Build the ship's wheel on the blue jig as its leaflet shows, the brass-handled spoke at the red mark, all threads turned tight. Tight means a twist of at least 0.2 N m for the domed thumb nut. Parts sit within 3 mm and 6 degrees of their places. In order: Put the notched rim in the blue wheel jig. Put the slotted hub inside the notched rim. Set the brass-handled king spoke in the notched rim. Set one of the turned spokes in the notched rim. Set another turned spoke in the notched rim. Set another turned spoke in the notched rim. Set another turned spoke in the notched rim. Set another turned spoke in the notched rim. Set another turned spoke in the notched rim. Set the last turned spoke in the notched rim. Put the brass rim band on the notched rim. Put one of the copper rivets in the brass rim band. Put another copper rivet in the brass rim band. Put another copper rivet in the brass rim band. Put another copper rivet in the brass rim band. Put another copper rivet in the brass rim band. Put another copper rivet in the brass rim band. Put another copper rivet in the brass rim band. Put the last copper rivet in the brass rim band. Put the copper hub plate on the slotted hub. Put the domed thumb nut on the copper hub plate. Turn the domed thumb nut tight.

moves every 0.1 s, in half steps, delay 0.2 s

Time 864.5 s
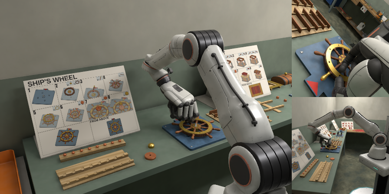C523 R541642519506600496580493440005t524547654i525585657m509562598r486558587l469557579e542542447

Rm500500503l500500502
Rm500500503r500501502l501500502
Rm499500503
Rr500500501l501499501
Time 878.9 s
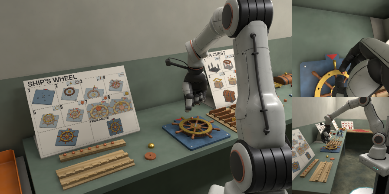C523 R543630520493591460515540590004t524548655i525586657m509561605r486557594l470555585e562517422

R383484437510506498500
R381492436511508499500
R384498438511508499500
R384504438510506498500
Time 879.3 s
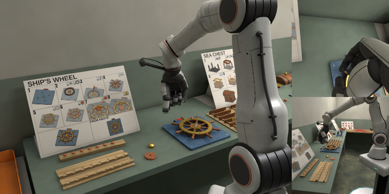C523 R521626508494594468520533592004t524548655i525586657m509561605r486557594l470555585e556512408

R384508438510506498500
R383514437511508499500
R386522438509508500500
R393534443508506499500
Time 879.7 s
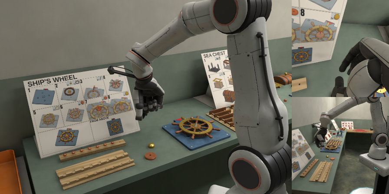C523 R492627493495598479527522594004t524548655i525586657m509561605r486557594l470555585e551511402

R402546448508506499500
R431550463504504500500
R462548480503502501500
R488528492
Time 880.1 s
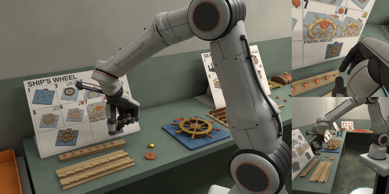C523 R470636482496599487532514594004t524548655i525586657m509561605r486557594l470555585e539514403

R499508498
hold
hold
hold
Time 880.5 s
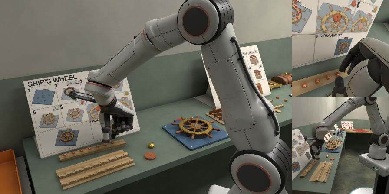C523 R466641480496599487533513594004t524548655i525586657m509561605r486557594l470555585e534516404

hold
R504498500
R505498502
hold
hold
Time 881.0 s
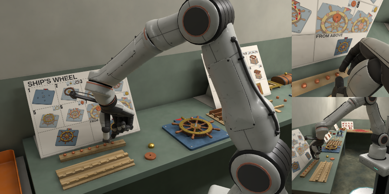C523 R467641480496599487533514594004t524548655i525586657m509561605r486557594l470555585e534516404

hold
R502502499
R503506501
R503510501
R503510501
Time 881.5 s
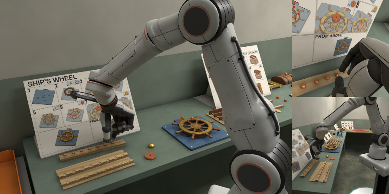C523 R467641480496599487533514594004t524548655i525586657m509561605r486557594l470555585e534516404

R503508501
R502506499
R502506499
R502508499
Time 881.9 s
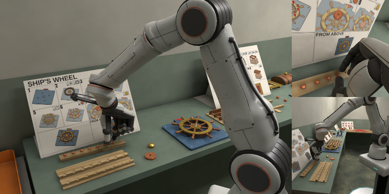C523 R467644481496599487533514594004t524548655i525586657m509561605r486557594l470555585e533517405

R502508499
R502506499
R502504499
R502504499
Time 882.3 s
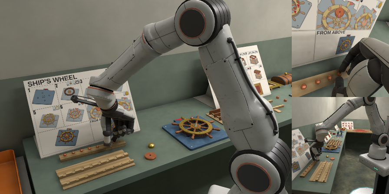C523 R467646481496599487533514594004t524548655i525586657m509561605r486557594l470555585e532518406

R502498499
hold
hold
hold
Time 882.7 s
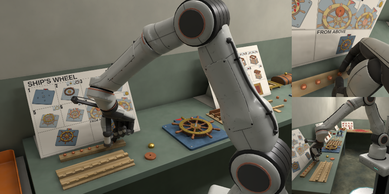C523 R467646481496599487533513594004t524548655i525585657m509561605r486557594l470555585e532518406

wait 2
Rt500501500i500499500
Rt501506500i501495500
Rt500505500
Rt500504500i501494500
Rt500503500i501494500
Rt500498499i500499499
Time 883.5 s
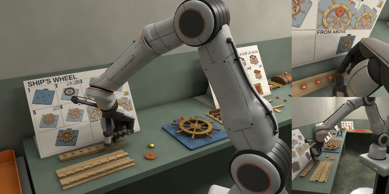C523 R467646481496599487533514594000t525552655i526582657m509561605r486557594l470555585e532518406

Rt500501498i500499498m500500499r500500499l500500499
Rt500503498i500498498m500500496r500500496l500501497
Ri500497498m500499495l501500496
Rt501504498i501496498m500500495r500500496l501501496
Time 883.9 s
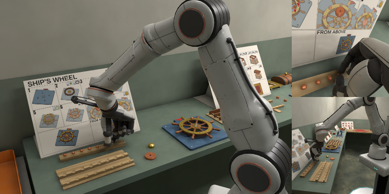C523 R467646481496599487533514594000t524553654i526579656m509562605r486557593l470555584e532518406

Rt501505498i501495498m500500495r500500496l501501496
Rm500500496r500500496
Rm500500496r499501496l500501497
Rt501506498i501495498m500500496r499501496l500501497
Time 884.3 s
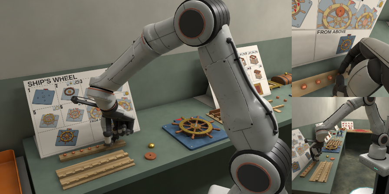C523 R467646481496599487533514594000t524553654i527579656m509562598r486557588l470557579e532518406

R502498499496500502500m500500496r500501496l500501497
R503496501491500504500m500500496r500501496l500501497
R503496503489500505500
R503496503488500503500i500495497m500502498r499502498l500501498
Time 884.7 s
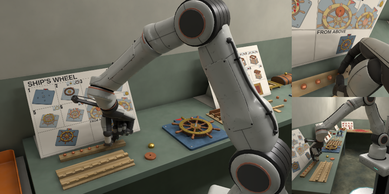C523 R467646481495599485533516593000t524553655i527579657m509561593r486557583l470558575e532518406

R503494503486500504500
R503494503484500507500
R503490503484500507500m500501499r500502499
R504486505483500506500
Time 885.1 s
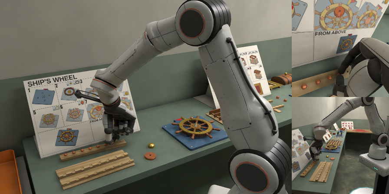C523 R467646481492596475532526591000t524553655i526578656m509563590r486559580l469559573e533518408

R509472505487500506500
R517454508493502503500
R545442517498508501500
R579440530498514501500
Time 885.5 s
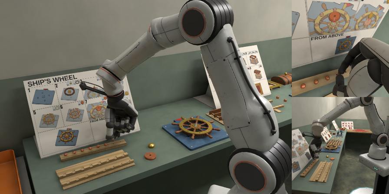C523 R468641482487593465531537587000t524553655i526578656m509564589r486561580l469559572e535518411

R609448541498518501500
R619462545497520499500
R623474547497522499500
R624482547497522499500
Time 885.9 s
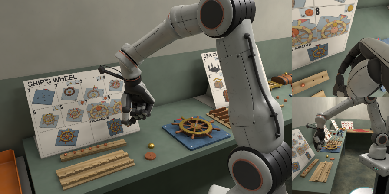C523 R486629489482592466540539583000t524553655i526578656m509564589r486561580l469559572e545514407

R624488547497522499500
R624494547497522499500
R627500548497522499500
R627502548499522498500
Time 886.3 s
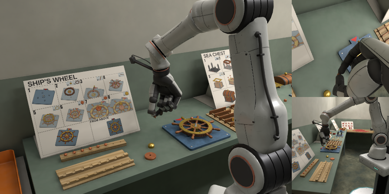C523 R513625500475591467553541574000t524553655i526578656m509564589r486561580l469559572e554512407

R625508548499522498500
R627514548499522498500
R619524545500520500500
R614534543500520500500
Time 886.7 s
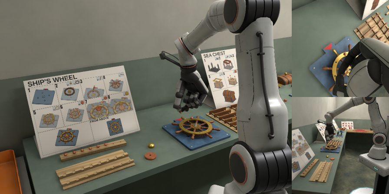C523 R540626511469590469564544563000t524553655i526578656m509564589r486561580l469559572e560512411

R592542533499516498500t501506496i501496499
R555542519501510497500
R524532509
R507514501
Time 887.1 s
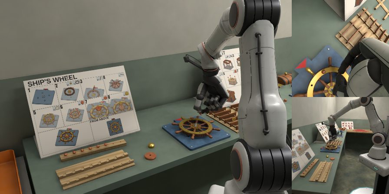C523 R562634520464589472571545554000t524553655i526578656m509564589r486561580l469559572e565516421

hold
hold
hold
hold
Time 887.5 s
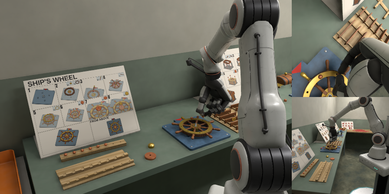C523 R563637521464590474572544554000t524553655i527578656m509564589r486561580l469559572e566517423

R499498498500502500500
R497500499
R497500497
hold
hold
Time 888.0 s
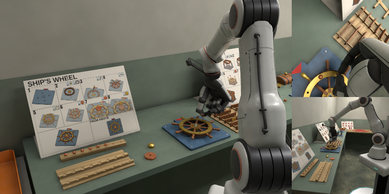C523 R563637521464590474572544553000t524553655i527578656m509564589r486561580l469559572e566517423

hold
R502500499
R502506499
R502508499
R499508498
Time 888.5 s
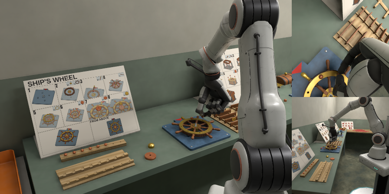C523 R563637521464590474572544553000t524553655i527578656m509564589r486561580l469559572e566517423

R499506498
R499504498
R499502498
R499498498
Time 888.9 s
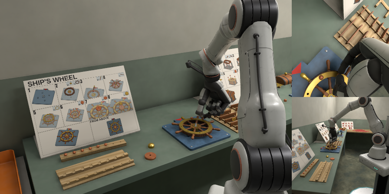C523 R563639521464590474572544553000t524553655i527578656m509564589r486561580l469559572e566518424

hold
hold
hold
hold
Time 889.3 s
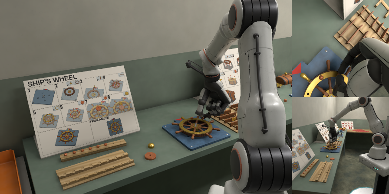C523 R563639521464590474572544553000t524553655i527577656m509564589r486561580l469559572e566518424

hold
R501494497
R501492497
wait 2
R499498498
hold
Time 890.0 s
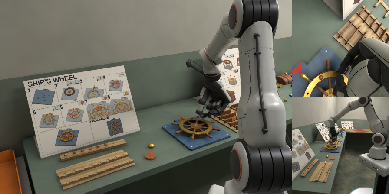C523 R563638521464590474572544553000t524553655i527577656m509564589r486561580l469559572e566518424

hold
R497500499
R496502500502498499500
R497502499
R498502496500500500500
hold
R501502497
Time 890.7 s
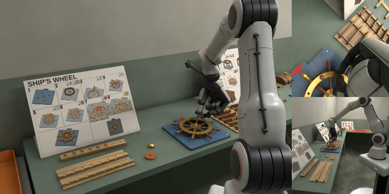C523 R563639521465590474572544554000t524553655i527577656m509564589r486561580l469559572e566518424

R501504497
R499504498
R499502498
R499498498t501507496i500497499
